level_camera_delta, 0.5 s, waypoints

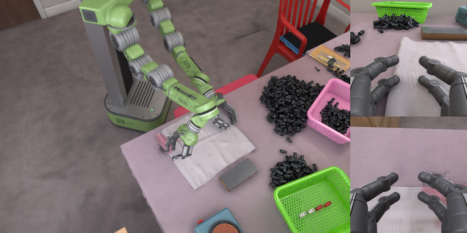R 0 1022 483, -49 81 -33, -56 0 83, 30, tips 18 -23 147, 18 23 147, -18 23 147, -18 -23 147. L 261 1059 653, 54 29 -79, -83 1 -56, 30, tips 18 23 147, 18 -23 147, -18 -22 146, -18 24 147. Camera 1087, 0 84 55, 100 0 0

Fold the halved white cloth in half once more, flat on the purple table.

R501500500499498500501t500499500i500500500m500500500r500500500 L516502511500500500500t500500500i500500500m500499500r500498499
